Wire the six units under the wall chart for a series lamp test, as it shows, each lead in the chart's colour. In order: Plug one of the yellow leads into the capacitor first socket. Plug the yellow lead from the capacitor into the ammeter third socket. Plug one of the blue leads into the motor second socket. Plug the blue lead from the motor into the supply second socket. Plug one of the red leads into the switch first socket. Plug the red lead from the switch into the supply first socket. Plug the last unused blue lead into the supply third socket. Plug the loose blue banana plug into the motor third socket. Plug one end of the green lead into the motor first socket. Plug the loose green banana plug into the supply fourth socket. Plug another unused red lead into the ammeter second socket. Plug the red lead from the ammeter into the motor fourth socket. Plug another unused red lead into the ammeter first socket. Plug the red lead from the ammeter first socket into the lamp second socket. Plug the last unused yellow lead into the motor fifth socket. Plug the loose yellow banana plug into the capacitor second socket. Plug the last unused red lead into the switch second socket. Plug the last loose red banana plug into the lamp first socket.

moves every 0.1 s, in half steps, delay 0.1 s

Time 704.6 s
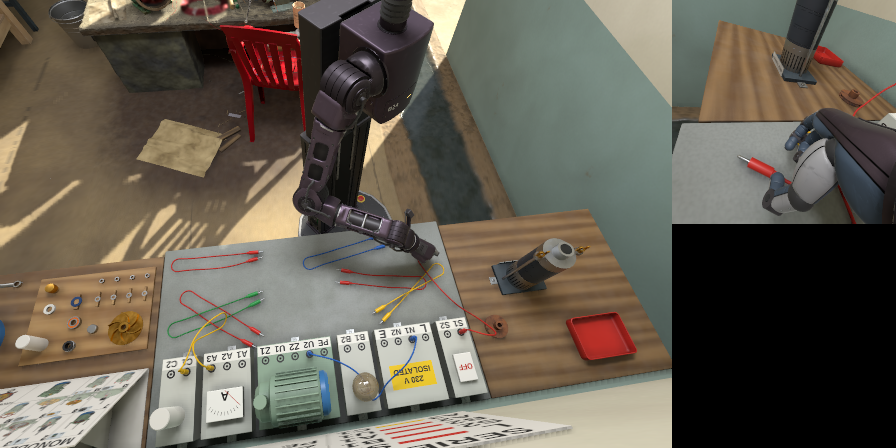C563 R579750355518593532588500453015t514520590i514558592m505537563r492533556l482533550e488700374

R507526516t500502500i500495500
R504520508i500495500
R502512504t500503500i500495500
R500508502t501503500i501495500
R500504502t501504500i501495500
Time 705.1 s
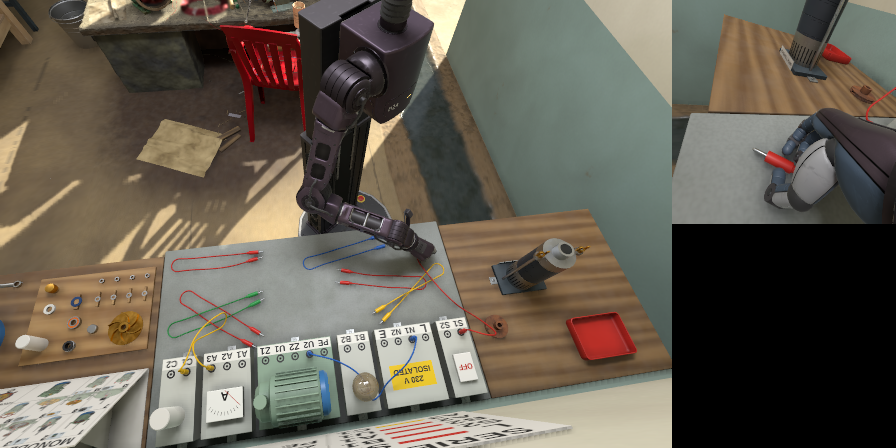C563 R580755358517593532588500453010t514523590i515552592m505537563r492533556l482533550e490702375

Rt500504500i500495500
Ri501495500
Rt500503500i500499500
Rt500503498i501495497m500500499r500500499l500500499
Rt502514492i503485489m500500497r500500498l500500498
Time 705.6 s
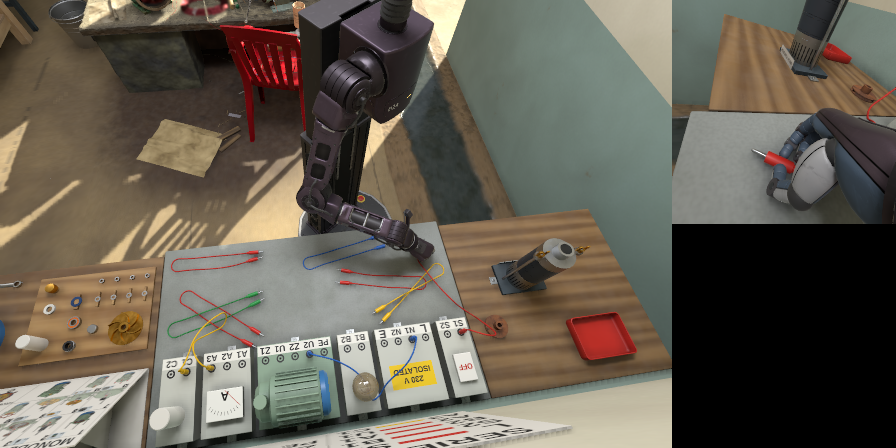C563 R580756358517593532588500453003t515527591i516547593m505537563r492533556l482533550e490702376

Rt503523485i505478481r500500497
Rt504525482i506477479m500500497l501500498
Rt503524485i505478483m500500497r500500497l501500498
Rt502519489i504481487
R502498500t501515492i503485490m500500497r500500498l500500498
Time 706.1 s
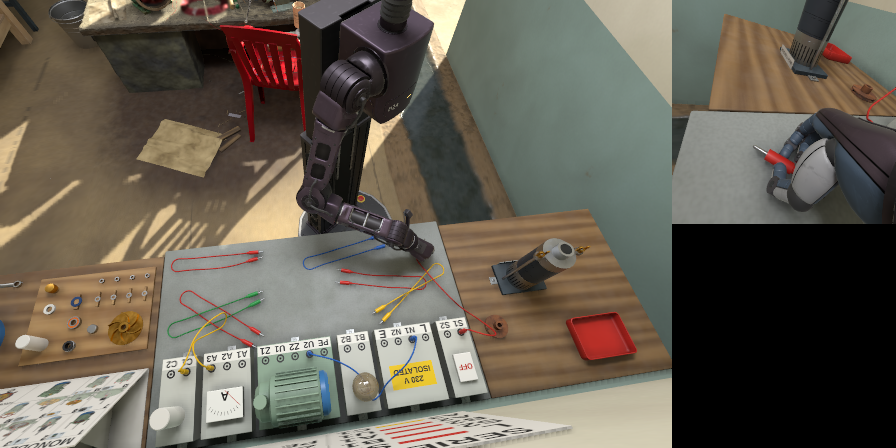C563 R580756358517593532588500453002t515528590i516546592m505537559r492533553l483533548e490702376

R502494500t501513492i503486490r500500498l500500498
R502484502498500500500m500500497r500500498
R500472502496500502500
R500456496488500505500m500500498r500501498l500501498
R499440486474500505500
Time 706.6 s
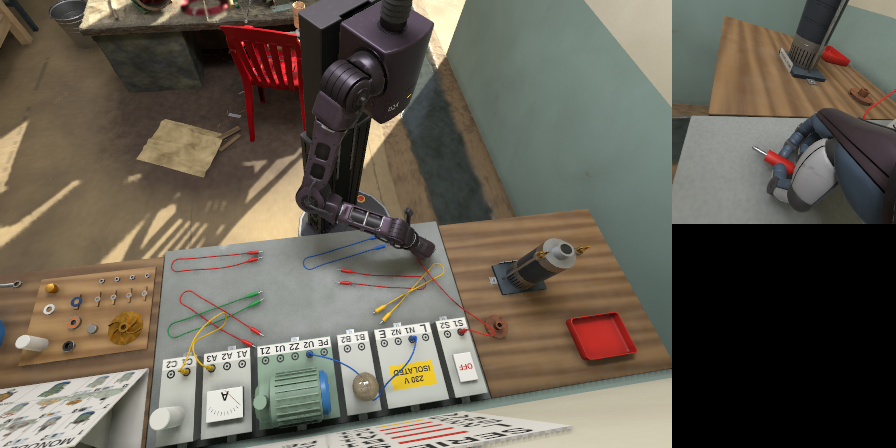C563 R580752358516594530589500453002t515527591i516546592m505537555r492533550l482533545e489701375

R497430468458500508500i503487491m500501498
R494430450448500512500
R493436432443498515500t502517491i504484489r499501499l500501499
R490444416445498514500t502519489i504482486
R490454406449498516500
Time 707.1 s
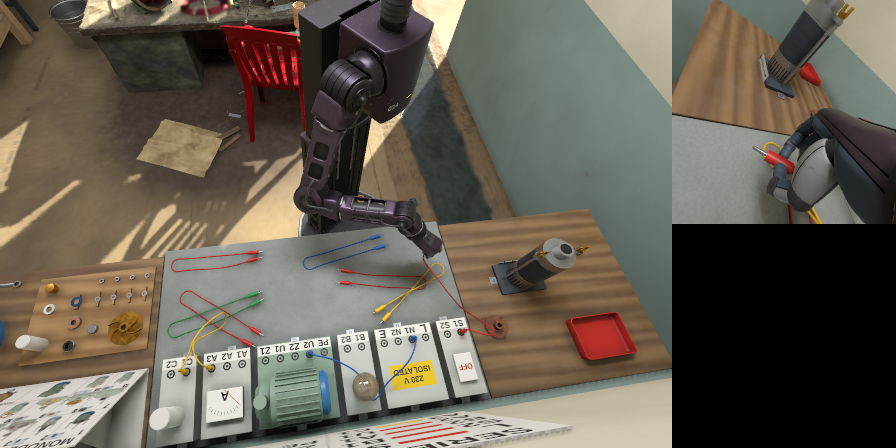C563 R578735344508599490589489457002t515527591i515546592m505538552r492534548l482534543e489700372

R490462400453496516500t501514492i503486490r500501499l500501499
R488470398455496516500t501515492
R487476396455496516500t502518489i504483487r500501499
R487482394455496518500t502520488i504481485
R489486392453494520500t503523485i505479482
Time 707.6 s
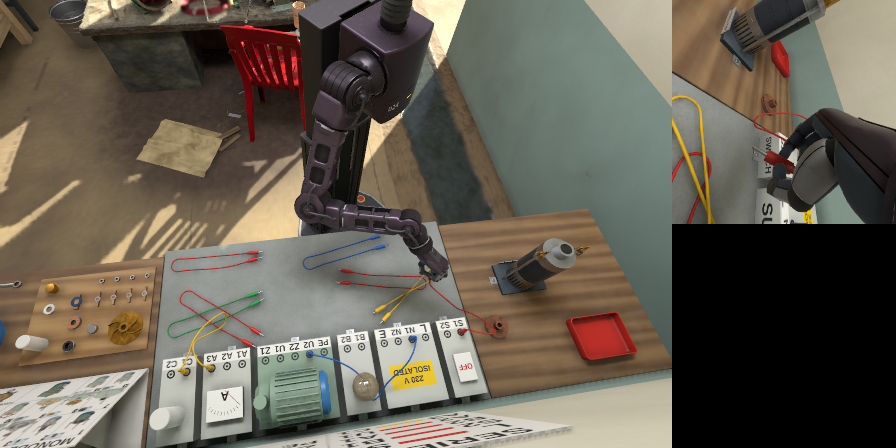C563 R574726316495587450593485465002t515527591i516546592m505538552r492536547l482535542e490694362

R489492394451494522500t503525483i506477480
R489502396449494524500t504527480i507476477
R492512406449494526500
R495520422451492528500i507476476
R498522444459492526500
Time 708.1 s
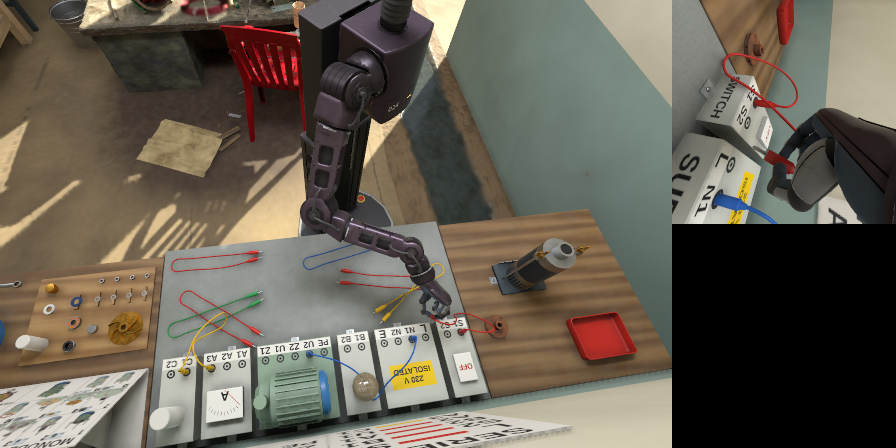C563 R571725288483555418597492475002t515528591i515546593m505538552r492536547l482536542e497693358

R501518468471494519500
R501514486482498511500
Rt503523483i506478480r500501500
Rt502519488i505481485m500501499r500501499
R500500504500500500500t501514491i503485489
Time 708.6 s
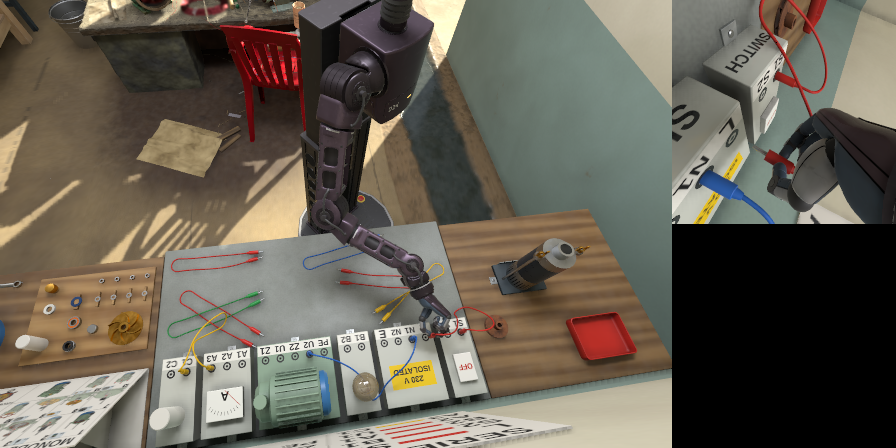C563 R571728281481536409598500479002t515528591i515546593m505538552r492536546l482536542e501695359

Rt501513492i503486490m500500499
Rm500499500
R500508502
R500518504500498502500
R500522504500498504500
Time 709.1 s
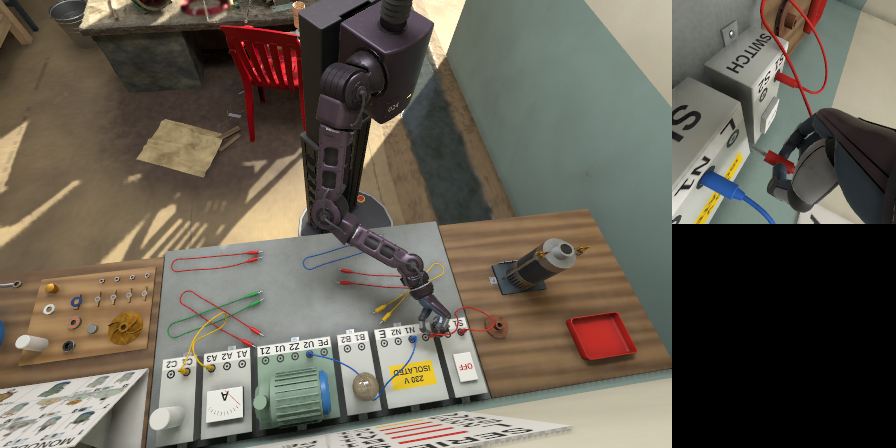C563 R571730281481536409598500479002t515527591i516546593m505538552r492537546l482536542e502695360

R498522504
R498516502498500502500
R500512502
R502506502m500500501r500500501
R502504500
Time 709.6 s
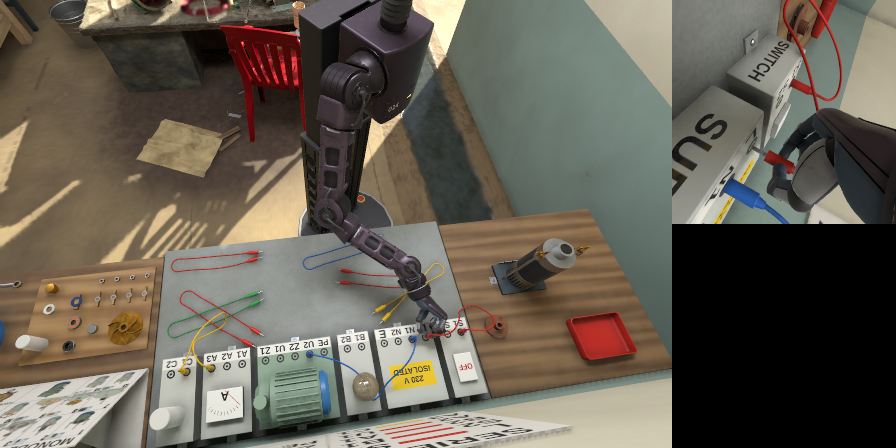C563 R571734282481535408598502480002t515527591i516546592m505538552r492537546l482536542e503696361

R500502500
hold
R500500502
hold
hold
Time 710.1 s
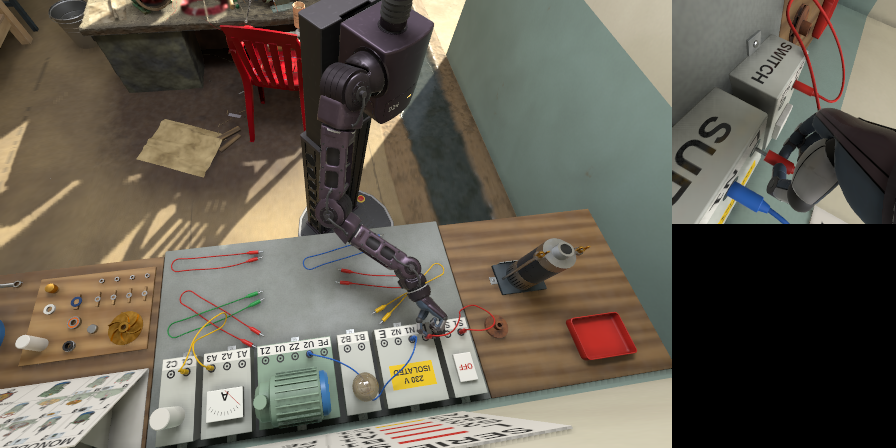C563 R571735281481535408598502480002t515527590i516546592m505538553r492537547l482536542e504696361

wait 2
R500502504
R500506506
R498512506
R496518506
R496522504t502516491i503484488l500500501
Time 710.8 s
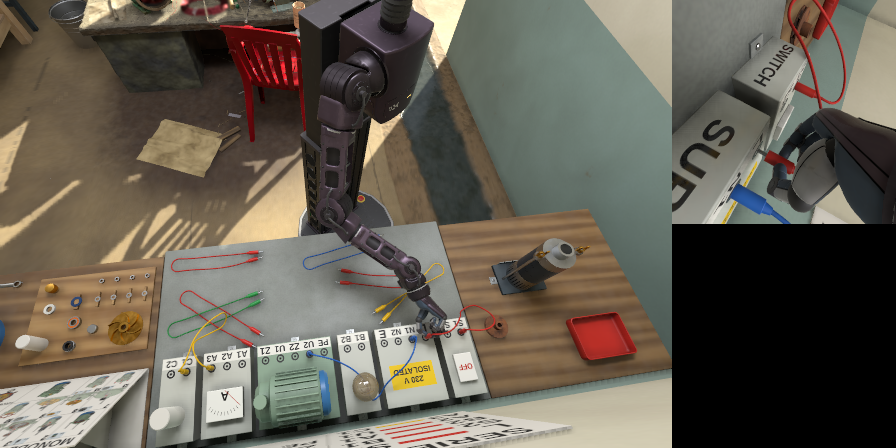C563 R570736282481535408598502480002t515527590i516546593m505538553r492537547l482536542e504697362

R494524504t503519489i504482486
R490526504t504521487i505480483
R490524504502500502500t505523485i506478480
R490522504t506525483i507476477
Rt506525481i507474476
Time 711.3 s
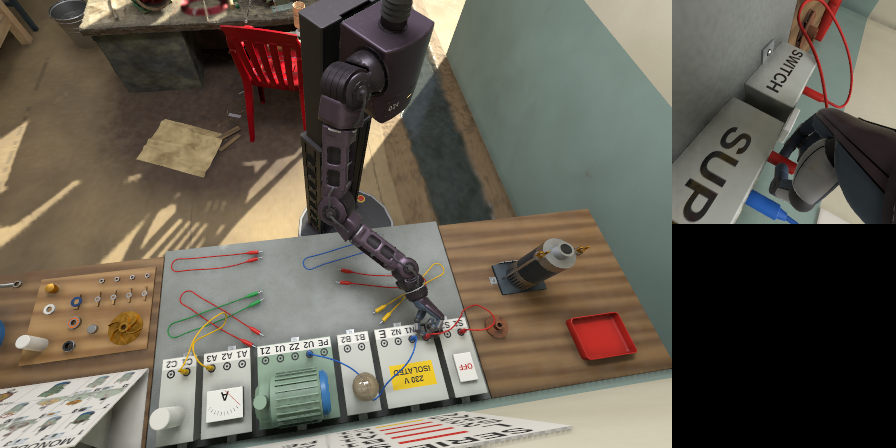C563 R570739282481535408598501481001t513529590i515547593m505538553r492537547l481536543e506698363

hold
hold
hold
R498508504500500502500t503513492i503483490
R500500504500500500500t500499500i500499500
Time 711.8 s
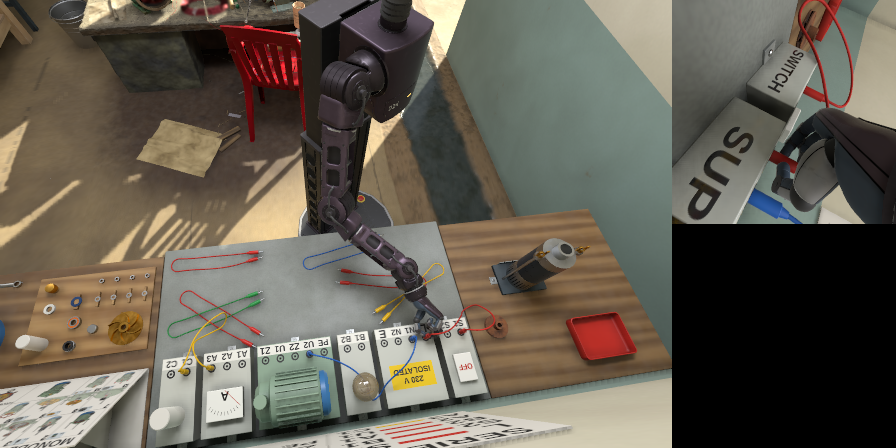C563 R570739282481535408598501480000t512530590i515549593m505538553r492537547l481536543e505698363

R500498504t500497500i500502500
R500498504t500495500i499504500
R500498506t500490500i499511499m500499502r500500501l500500501
R503496512t500488500i498516497m500499506r500498505l501498504
R505494522500500498500t501491500i499511498m500499507r500499503l500499503
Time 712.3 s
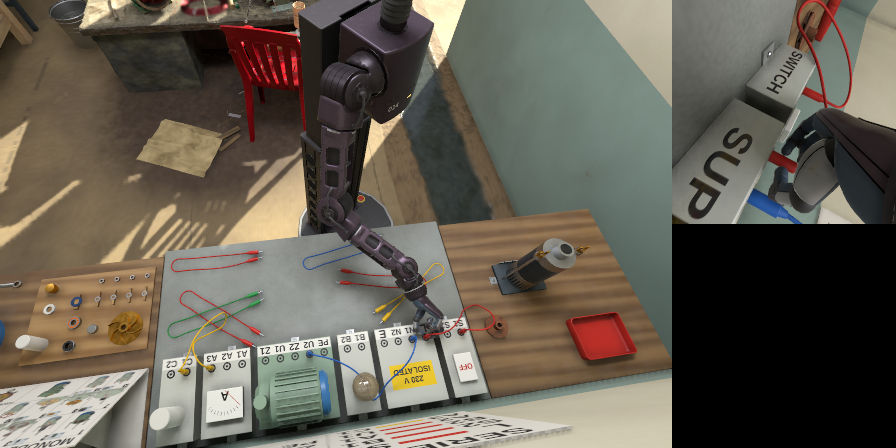C563 R570739283481535408598501480015t512521590i514559593m505537555r492536548l481535544e504698364

R505492532502502496500i499504499m500499506r500498505l501498504
R504484546511504485500i500499500m500500504r500500503l500500502e472504511
R499476560521508475500m500500503e459504516
R485472579530512463500r500500502l500500501e443506531
R474474595538516454500l500500501e434510547
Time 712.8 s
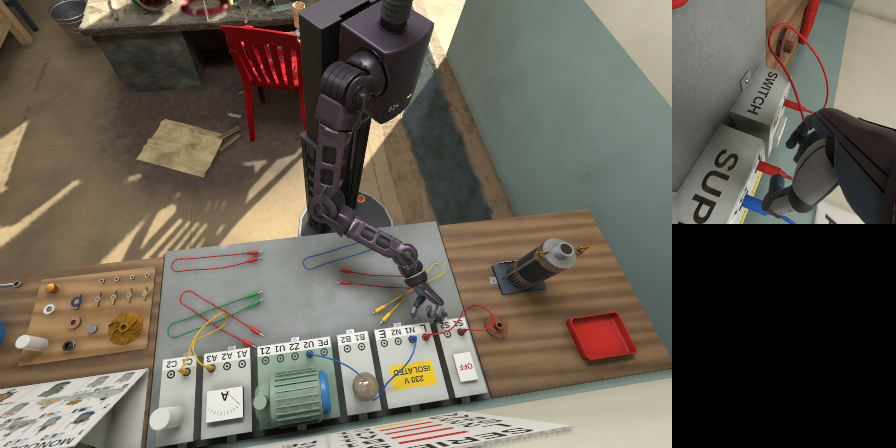C563 R569735297484551415596487474021t513516590i514563591m505536562r492535553l482534548e496700369

R463480606542518452500l500500501
R455490612542518454500r500499501l500500501
R449498614542518458500
R447504612542520462500l501499501
R445512613542520464500
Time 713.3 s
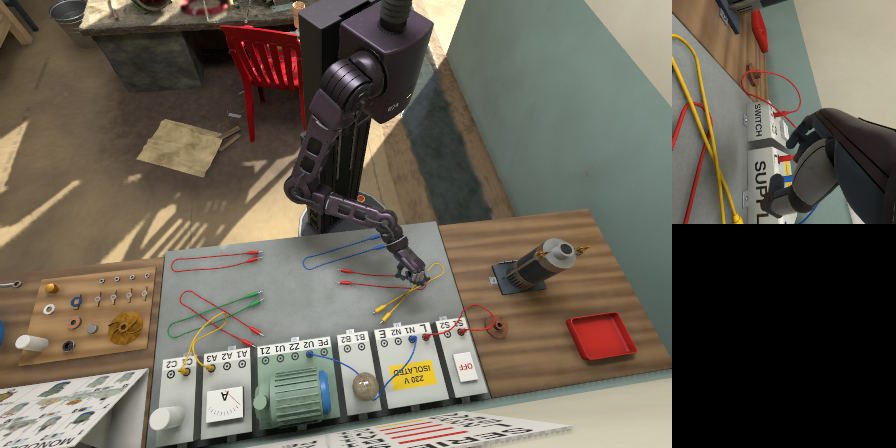C563 R558734326499582443580467451021t513516590i514563591m505536562r492534555l482533549e477701388

R443518609545522466500e436480593
R441524607547524466500e438472593
R442528601549526466500
R446534592553528468500
R453538578555530470500
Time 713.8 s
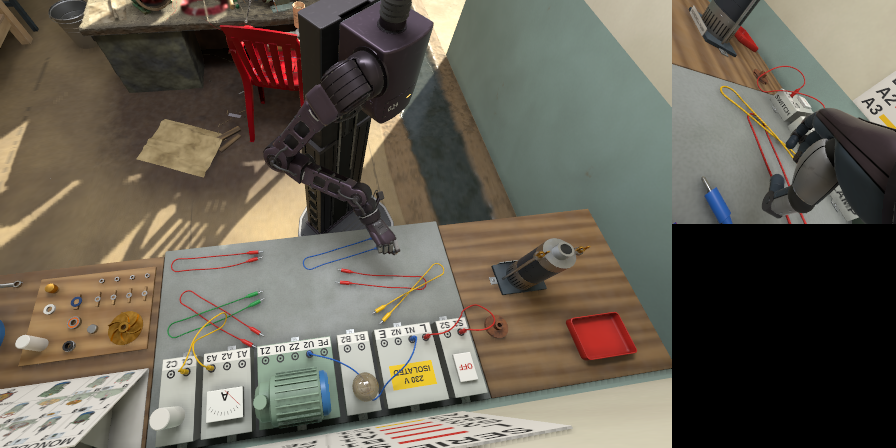C563 R543740354519596480556473422021t513516590i514563591m505536562r492534555l482533550e463694411

R465540560555530474500
R474536541549528478500
R485528523537522484500
R492518510526514491500
R500508504
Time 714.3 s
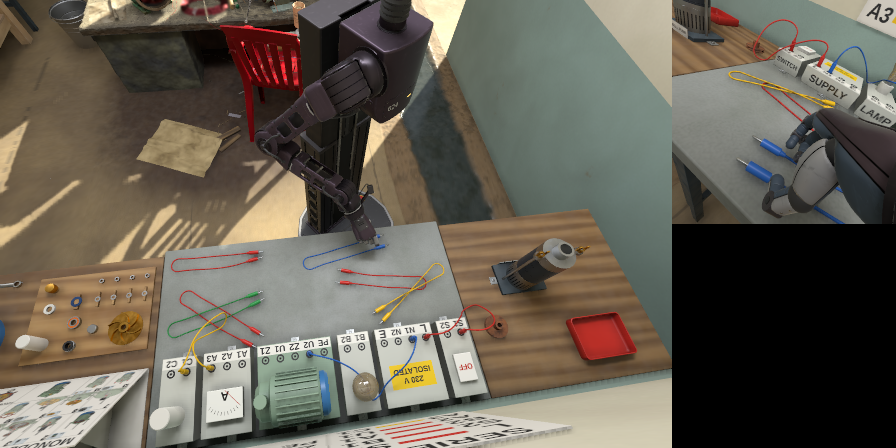C563 R537748365535593511535498406021t513516590i514563591m505536562r492534555l482533550e458690416

R502502500504502500500
hold
R502500500
hold
R506506502t501505500i501495500
R512514503498502502500
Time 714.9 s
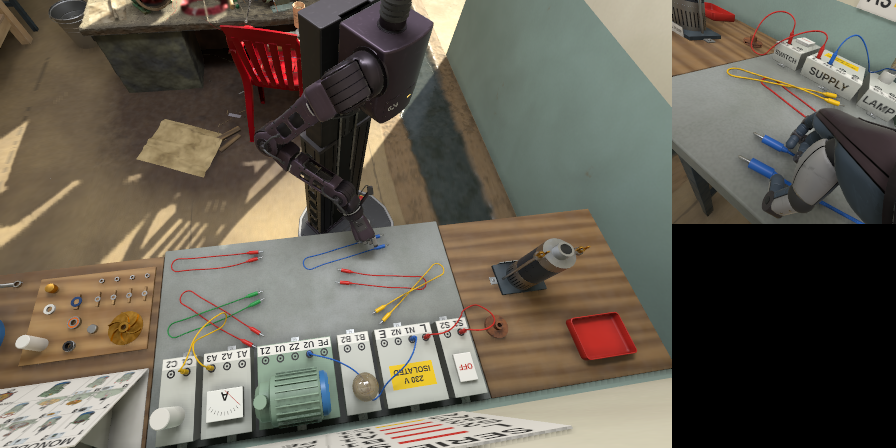C563 R537749365535593513534500406020t513517590i514562591m505536562r492534555l482533550e459690416

R516522505i501495500
R518530507500504502500i500495500
R516530505i500495500
R512524503t500497500i501495500
R506516502498500502500i501495500
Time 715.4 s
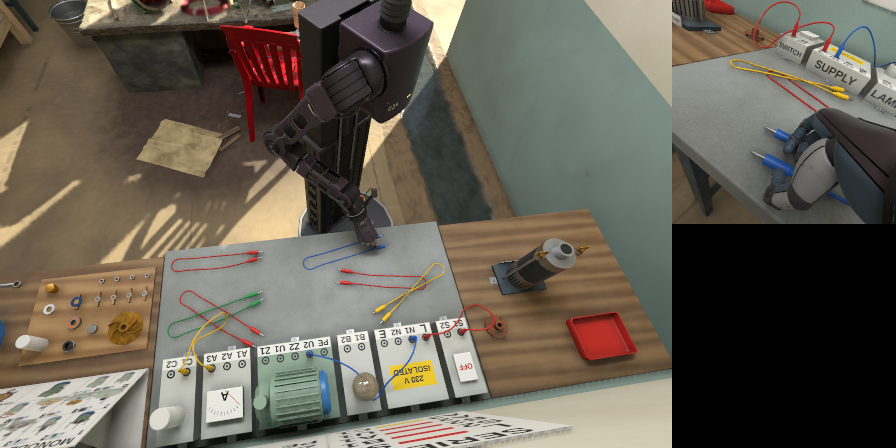C563 R541755366535593511532500405012t514521590i515554592m505536562r492534555l482533550e465694419

R502512502i501495500
R502506500i500495500
Ri500495500
Ri500495500
Ri501495500
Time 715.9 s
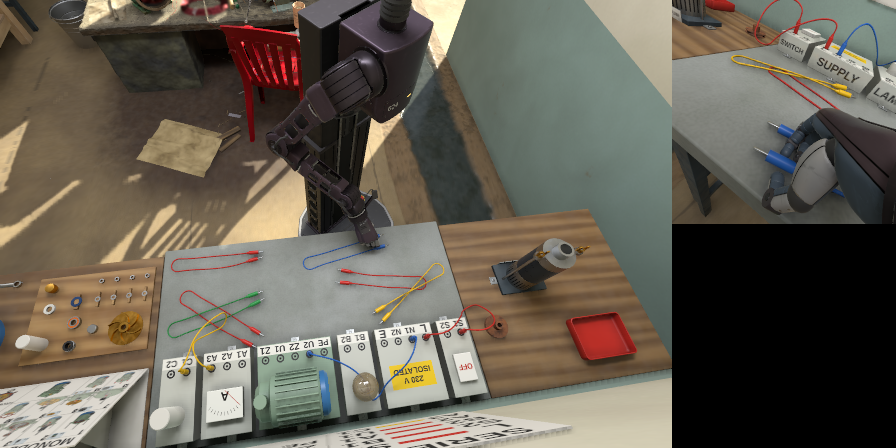C563 R541757366534593511532499405011t514518590i515547592m505536562r492534555l482533550e466695420

Ri500497500
Rt500509498i501493495m500500499r500500499l500500499
Rt501518494i503486489m500500497r500500498l500500498
Rt503526489i505481483r500500497
Rt502519492i504484488m500500497l501500498
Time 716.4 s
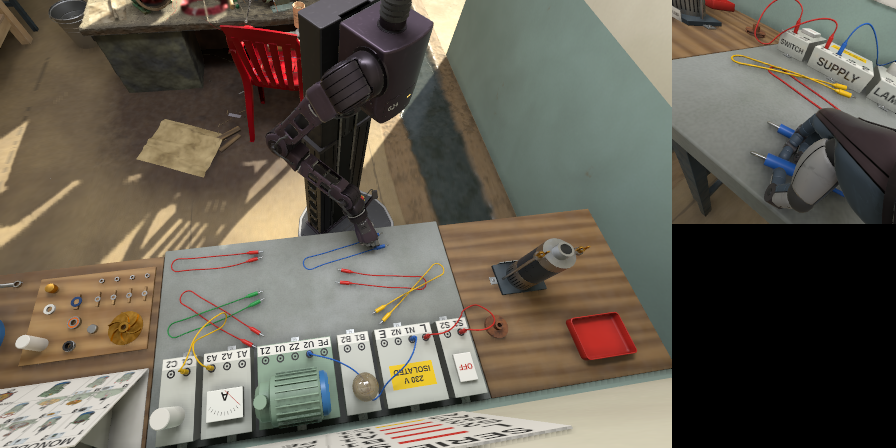C563 R541757366534593511532499405003t514524590i516543590m505536560r492534553l482533548e466695420

Rt503520490i505481485m500500497r500500498l501500498
Ri505480484r500500498
Rt503521487i506479481m500500497r500500498l500500498
R504502500t503523485i506477478r500500498l500500498
Rt503524484i507476476m500500497r500500498
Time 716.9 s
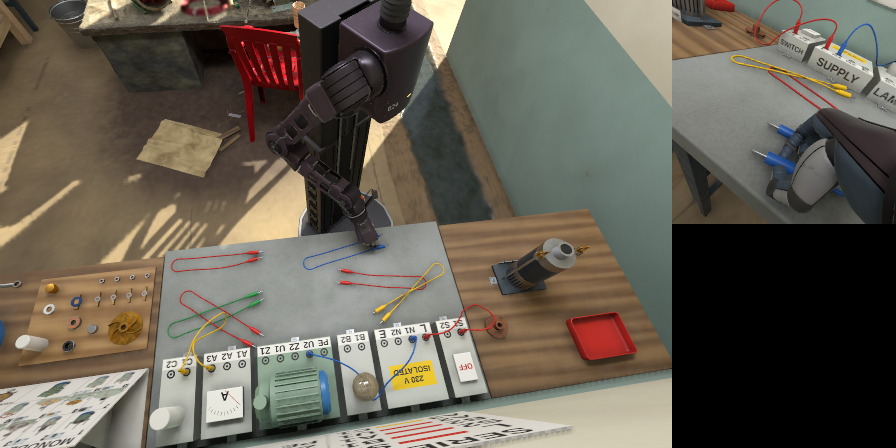C563 R541757366534593511532499405002t515526591i516544592m505536556r492533550l483533545e466695420

Rr500500498l500501498
Rt503523484r500501498
hold
Rm500501499l500501499
R504500500
R504496498r499501499
R504482498
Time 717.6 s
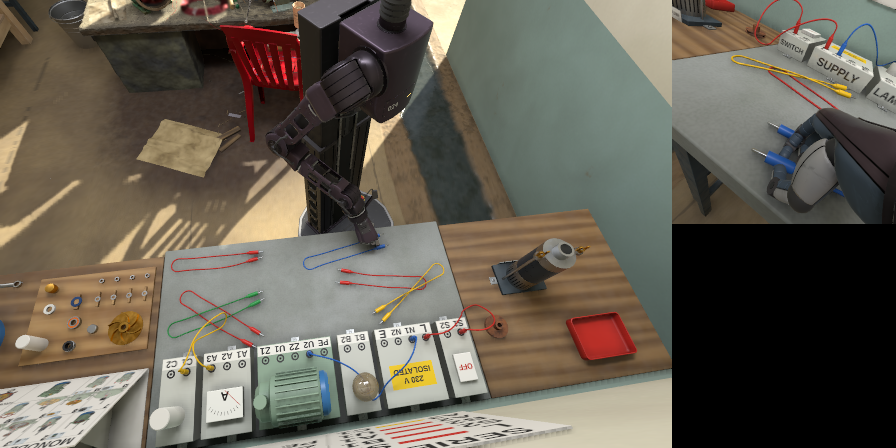C563 R541756366534593511532499405002t515527591i516544592m506537553r492534548l482535543e466695420

R502468498496498500500
R502454496486490503500
R505446488476482505500e477486487
R509442472464474510500e477488473
R510444458454468512500e478490461
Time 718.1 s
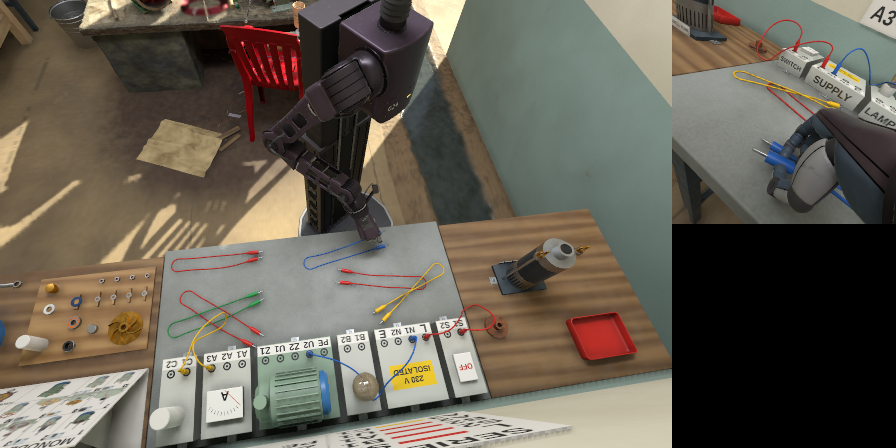C563 R541746364531595502540489409002t515527591i516544592m506537553r491535547l482535543e461692417

R511446439451466514500
R515452425451466514500
R516456411451466516500
R516462405453468516500
R516466401455470518500
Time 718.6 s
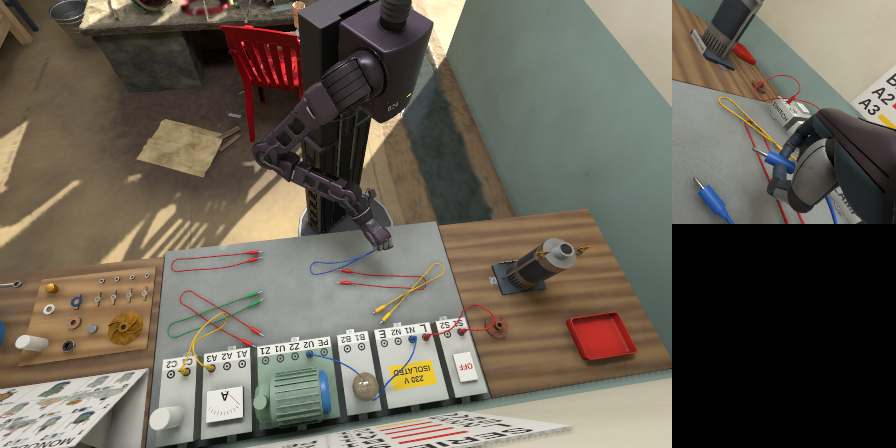C563 R544734347524593472565463433002t515527591i516544592m506537553r491535547l482535543e458691403

R516470399455470518500
R516476399457472518500
R515480397457472518500
R515484397459474520500
R515486397459474522500
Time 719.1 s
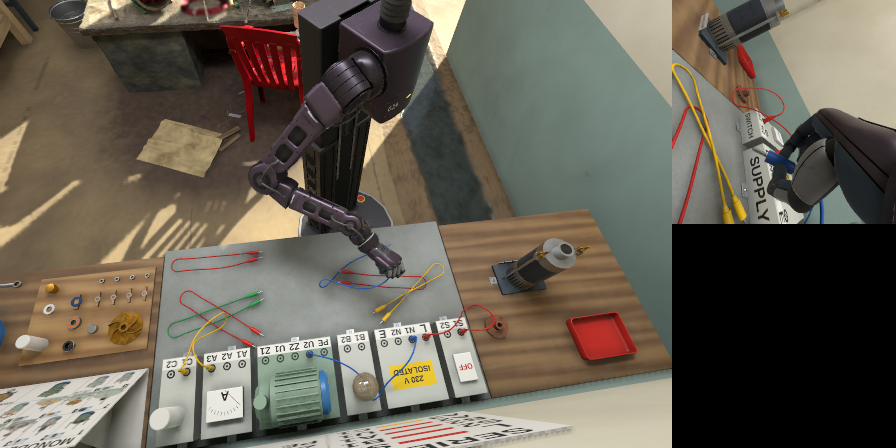C563 R548726317521577440586456474002t515527591i516544592m506537553r491535547l482535543e460685375

R513490397455472524500
R514496399455472526500
R514504405453472530500
R512510411453472532500
R509516430455472530500
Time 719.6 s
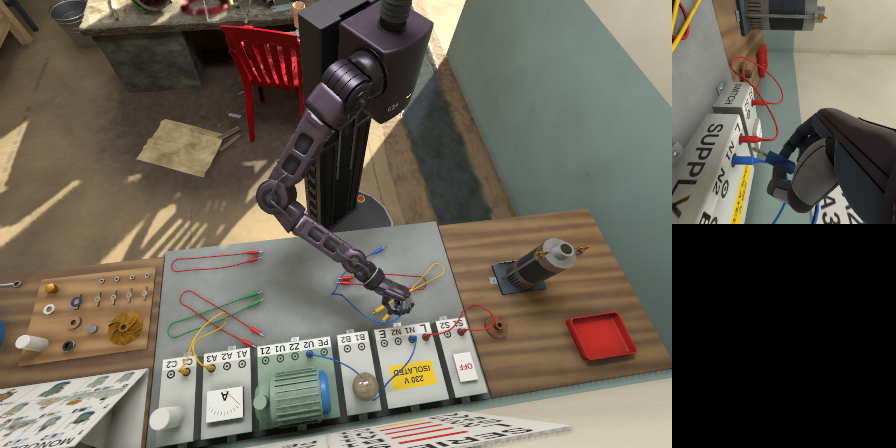C563 R551724292523556421596472508002t515527591i516544592m506537553r491535547l482535543e468682361

R508518448461476528500
R505516468471484521500
R503510482483490515500i507475474r500501500
R502504494492496508500
hold
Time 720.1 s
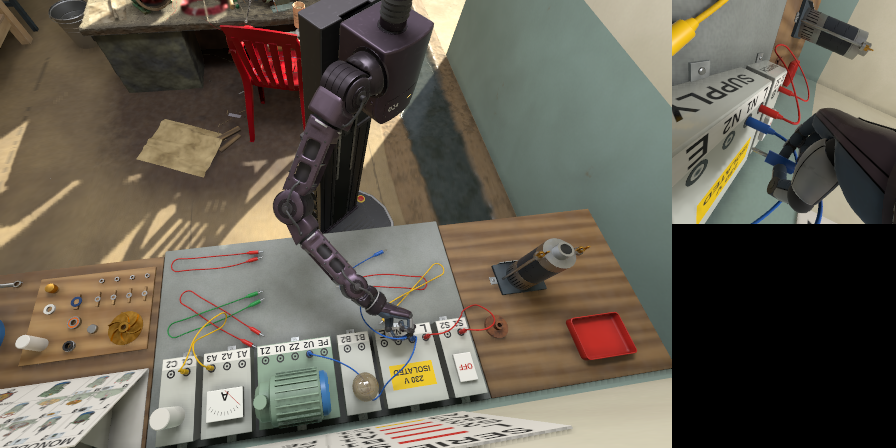C563 R553728279529536411595499531002t515527591i516544592m506537553r491535547l482535543e478685357

hold
hold
hold
R500498502
hold
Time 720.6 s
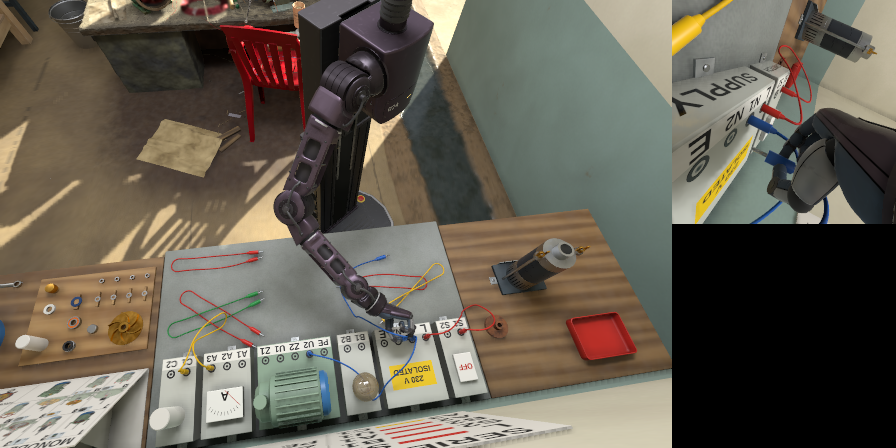C563 R553728279529536411595500531002t515527591i516545592m506537553r491536547l482535543e478685356

R500498502
R500498502
hold
hold
hold
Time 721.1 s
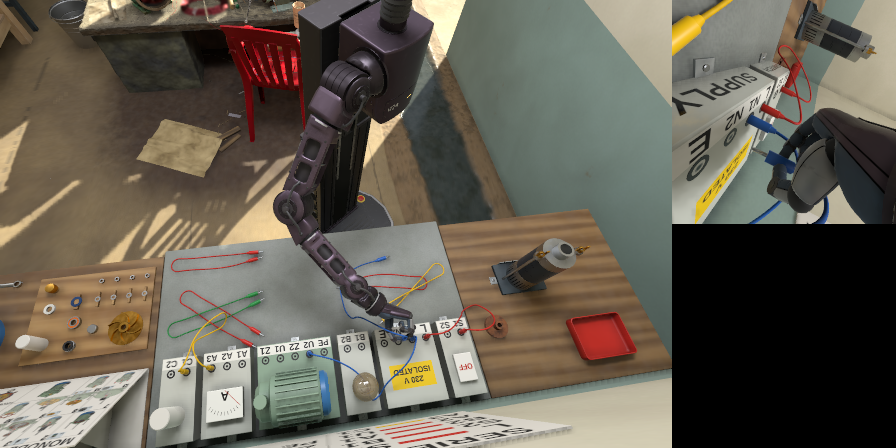C563 R552728279529536411595500531002t515527591i516545592m506537553r491536547l482535543e478685356

hold
R499500512500500498500
R497500520500500496500
R495504526500502494500
R495508526502502494500
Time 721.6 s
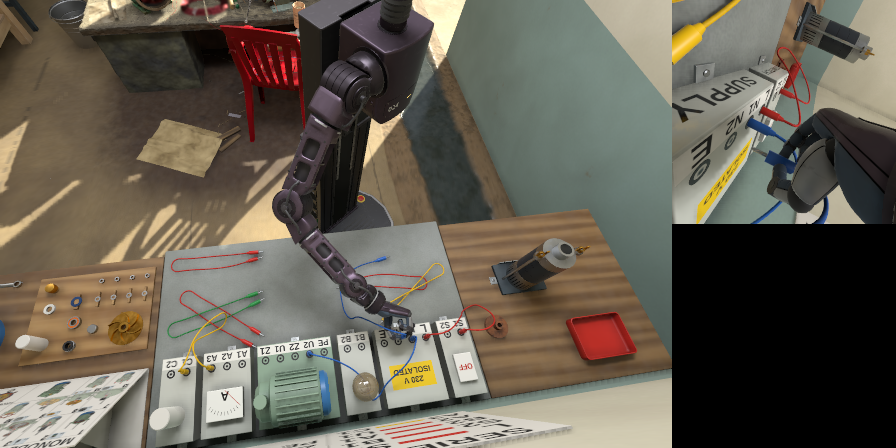C563 R552728281529535411595499531002t515527591i516545592m506537553r491536547l482535543e476686359

R499518520
R500524508
R502524498
R504516490
R505508482
